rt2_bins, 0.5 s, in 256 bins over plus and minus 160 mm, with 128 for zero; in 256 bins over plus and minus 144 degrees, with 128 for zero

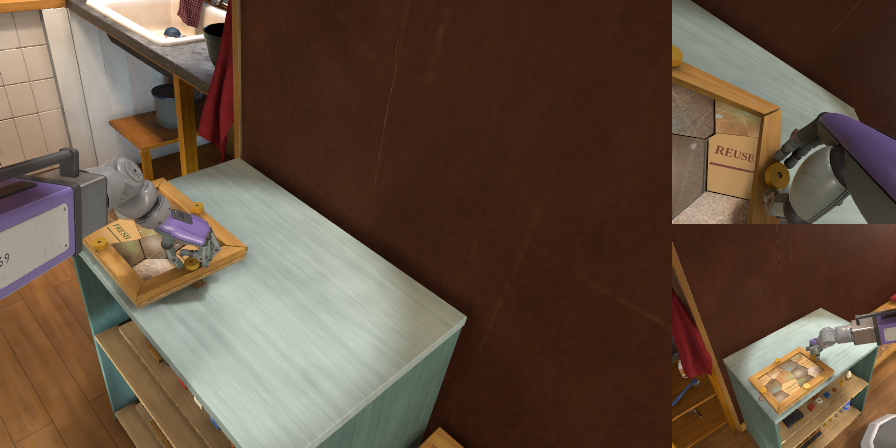R 472 409 50, -1 -1 -100, 99 -16 -1, 33, tips 15 23 122, 24 71 123, 6 71 123, -9 31 75, -18 31 67. Base. Camera 274 -362 719, 46 67 -58, 86 -50 10

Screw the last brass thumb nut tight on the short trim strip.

0 127 128 127 128 128 171 164 128 128 128 128 128 128 128 128 128 128 128 129 128 129 130 128 128 128
